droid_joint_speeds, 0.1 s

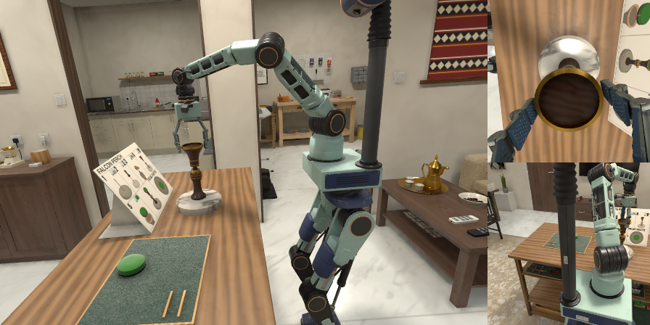R joints -27 39 -52 80 -150 -75 -134, 576 -54 269, 0 0 -100, 95 30 0, 98. Torso joints 408. Camera 397 1028 525, -3 -95 -30, -100 5 -6

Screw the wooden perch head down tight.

[0.00, 0.00, 0.00, 0.01, 0.00, 0.00, -0.04, 0.39, 0.000]
